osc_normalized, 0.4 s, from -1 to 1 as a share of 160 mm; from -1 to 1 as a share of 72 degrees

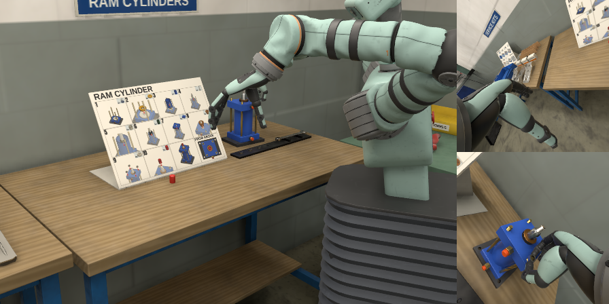R 533 -378 158, 0 0 -100, 94 -34 0, 4, tips 14 27 91, 15 51 91, 5 37 62. L 328 436 309, 0 0 -100, -94 -35 0, 81, tips 13 10 103, 18 -89 104, 3 -90 105. Base. Camera 25 1327 576, 32 -89 -33, -94 -35 1

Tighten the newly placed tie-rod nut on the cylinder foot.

[-0.002, 0.001, -0.003, 0.002, -0.001, -0.579, 1.00, 0.012, 0.080, -0.049, 0.022, -0.080, -0.049, 0.000, -0.001, -0.015, 0.000, 0.000, 0.000, 0.000, 0.000, 0.000, -1.00, 0.000, 0.000, 0.000, 0.000, 0.000, 0.000, 0.000, 0.000, 0.000, 0.000, 0.000, 0.000]
